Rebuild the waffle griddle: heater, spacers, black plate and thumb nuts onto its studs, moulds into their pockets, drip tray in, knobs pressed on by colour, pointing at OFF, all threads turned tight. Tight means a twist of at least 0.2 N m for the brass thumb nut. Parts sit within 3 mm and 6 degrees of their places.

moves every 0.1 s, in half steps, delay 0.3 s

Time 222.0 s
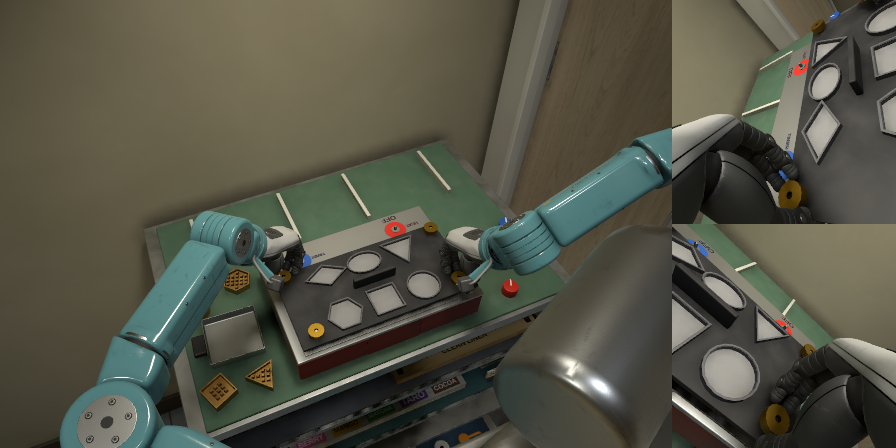C548 R545689391500600500458500591030t515523625i524569626m506568625e620618391 L469689392498600499460498408027t516474624i524433625m506432625e436642304

R500500500500414500500e549514494 L501500502502412499500
R501500502501418502500 L501500502502416499500
R499500503501422502500 L499500503500420500500i499499500
R499500503501420502500e506558517 L499500503500422500500
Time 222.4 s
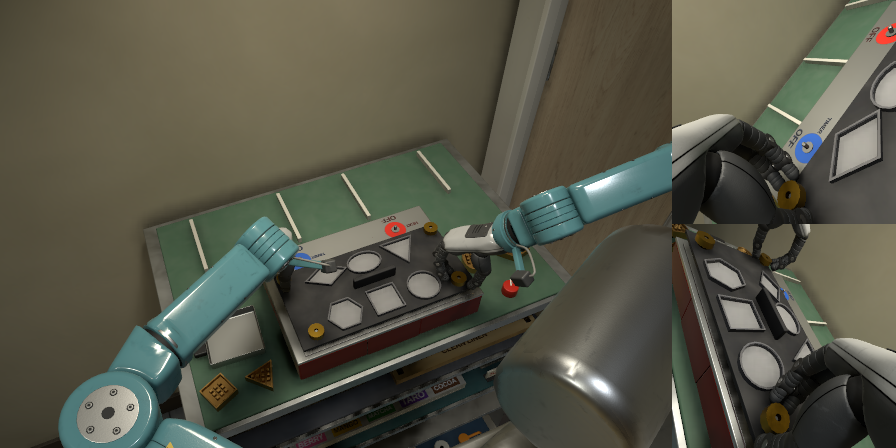C548 R545689391501600499412501548029t515524625i524569626m506568625e636623390 L469689392499600499523499403028t516475624i524432625m506431625e437638304

R498500501500414500500e491588527 L500500500500416500500e545478562
R502502499500406500500 L500500500501408502500
R502502499500398500500 L500500500501398502500e561486571
R500500500501394502500 L500502500500394500500e571478567
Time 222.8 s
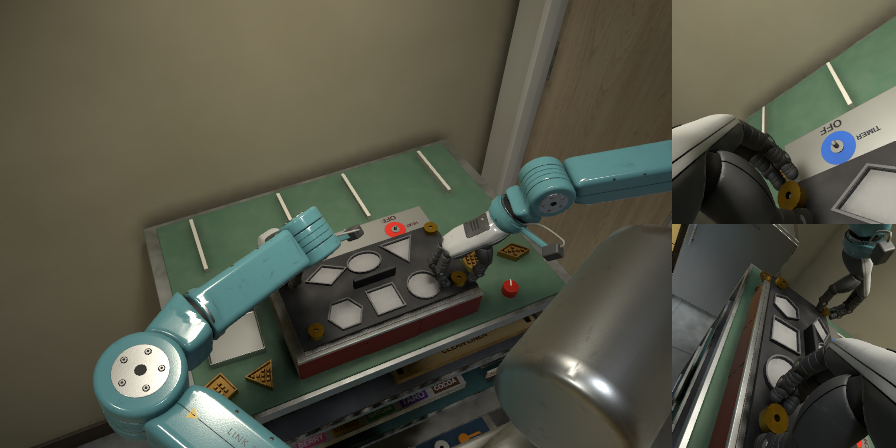C548 R545689391500600500400500492029t515525625i524569626m506568625e640631392 L469689392500600499573500431029t516475624i524431625m506431625e443636315

R497500499501420502500 L500500500501422502500e560476550
R499500498501462502500 L502496499501464502500
hold
R500498500
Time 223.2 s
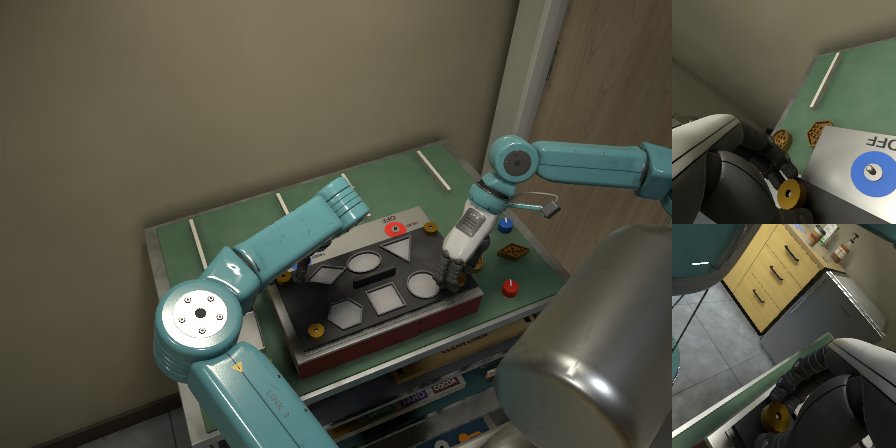C548 R545689391500600499430499429029t515525625i524569626m506568625e631644397 L469689393500600499600500496029t516475624i523431625m506431625e455632329

Rt500502500i500498500m500499500 Lm500501500
R500500500501500497500t500506500i500494500m500495500 L498502501t500496500i500504500m500505500
L496504501502500499500
R498500501501502497500t500505500i500494500m500495500 L496504501504502499500m500505500
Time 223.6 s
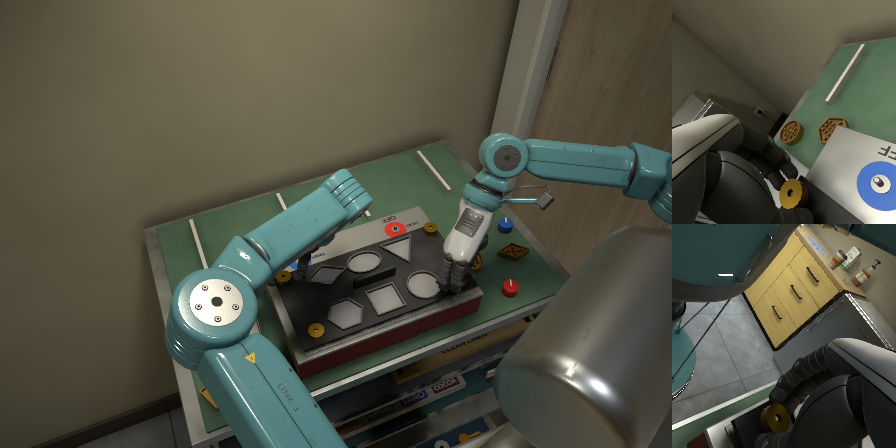C548 R545689391499600499437499423029t515525625i524569626m506568625e627645398 L469689392499600499600501505029t516475624i523431625m506431625e459630332

R500502500502506499500t500504499i499498499m500498499 L498502501502506499500t499497500i500504500m500504500
R500502500502536499500t501512496i499495498m500495497 L500500500500536500500t500502500m500499500
R500502500502578499500t502520493i498491497m500492496 L500500500500576500500t499500500i500501500m500501500e455488451
R500500500501598502500t502520493i498490497 L500500500500598500500t500492498i500501499m500504498
